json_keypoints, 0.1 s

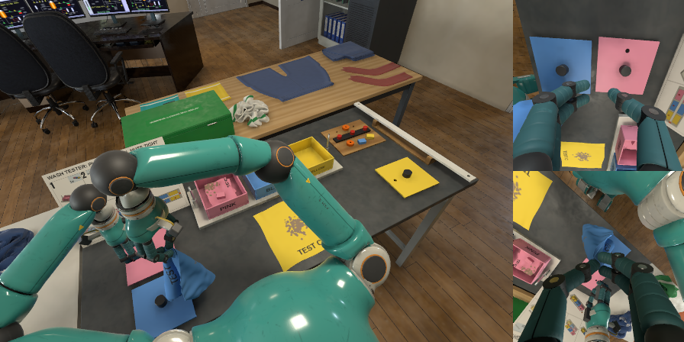R 270 170 344, -1 1 -100, -68 74 1, 0, tips 0 -7 143, 12 7 145, -12 7 145. L 428 296 181, 0 0 -100, 100 1 0, 26, tips 0 22 145, 12 -20 146, -12 -20 146. Base. Camera -85 67 850, 66 -24 -71, -42 -90 -9
{"right": {"points": [270.7, 168.9, 464.2, 276.7, 162.2, 344.1, 263.1, 176.9, 344.3], "thumb": [0.0, -6.7, 143.3], "index": [11.5, 6.9, 144.8], "middle": [-11.5, 7.4, 145.0]}, "left": {"points": [428.0, 295.9, 300.6, 450.4, 296.0, 180.5, 404.8, 295.5, 180.6], "thumb": [0.0, 22.3, 145.2], "index": [11.5, -20.4, 146.3], "middle": [-11.5, -20.4, 146.2]}, "base": [0.0, 0.0, 0.000]}

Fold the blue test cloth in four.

{"right": {"thumb": [0.0, -2.5, 140.8], "index": [11.5, 2.8, 143.0], "middle": [-11.5, 2.9, 143.1]}, "left": {"points": [428.0, 295.9, 300.6, 450.7, 296.1, 180.5, 404.5, 295.5, 180.7], "thumb": [0.0, 22.3, 145.1], "index": [11.5, -20.7, 146.4], "middle": [-11.5, -20.7, 146.3]}}
